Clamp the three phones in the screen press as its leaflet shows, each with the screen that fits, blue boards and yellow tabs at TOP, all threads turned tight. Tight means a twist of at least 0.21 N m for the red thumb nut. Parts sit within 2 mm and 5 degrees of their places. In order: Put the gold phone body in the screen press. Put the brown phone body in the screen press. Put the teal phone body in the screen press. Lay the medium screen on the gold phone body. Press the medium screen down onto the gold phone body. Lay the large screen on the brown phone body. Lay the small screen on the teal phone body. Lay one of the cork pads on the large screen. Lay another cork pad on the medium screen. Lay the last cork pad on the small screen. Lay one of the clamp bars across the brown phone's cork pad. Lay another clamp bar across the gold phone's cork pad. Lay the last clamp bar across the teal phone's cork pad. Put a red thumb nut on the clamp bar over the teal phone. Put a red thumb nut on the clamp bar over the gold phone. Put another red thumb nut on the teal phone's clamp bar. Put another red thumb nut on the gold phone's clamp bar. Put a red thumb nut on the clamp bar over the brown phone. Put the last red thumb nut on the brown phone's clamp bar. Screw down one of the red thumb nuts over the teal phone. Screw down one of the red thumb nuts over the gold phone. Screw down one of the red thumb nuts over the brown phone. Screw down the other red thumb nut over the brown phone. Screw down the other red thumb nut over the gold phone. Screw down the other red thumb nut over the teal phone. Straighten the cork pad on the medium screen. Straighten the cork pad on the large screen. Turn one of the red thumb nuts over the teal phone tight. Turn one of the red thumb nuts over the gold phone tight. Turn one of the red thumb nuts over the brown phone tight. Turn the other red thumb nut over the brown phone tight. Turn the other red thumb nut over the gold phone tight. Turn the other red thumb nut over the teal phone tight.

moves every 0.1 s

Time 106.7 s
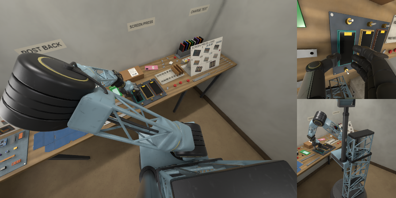C558 R469683377537591520580458543032t500471676i530527678m500526678r470526678e454541278

hold
hold
hold
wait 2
R502486501
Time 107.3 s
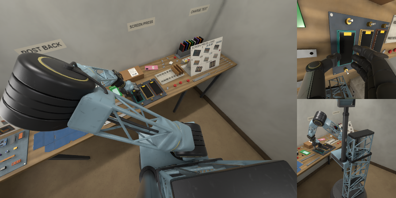C558 R470683377537591520580458543032t500471676i530527678m500526678r470526678e454541278

R506474504t500501500
R521479516500500501500i500499500r500499500
R537492529t500502500i500498500m500499500
R545499536t500503500
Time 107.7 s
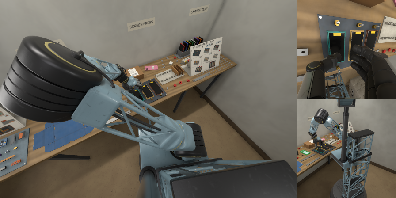C558 R478676384536591520580458543031t500472676i530526678m500526678r470526678e460536283

R546499536500500501500t500501500r500499500
R545499535t500502500i500499500
R545500535500500501500t500504499i500497500m500498500r500497500
R545499535t500501500i500498500r500498500
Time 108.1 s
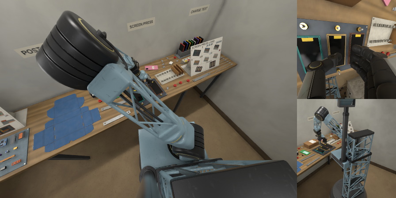C558 R498676399535592519580460544027t500474676i530524678m500525678r470524678e466534300

R545499535t500503500
R545500536500499501500t500501500i500499500r500499500
R546500535
R546499535500500501500t500503499i500497500m500498500r500497500
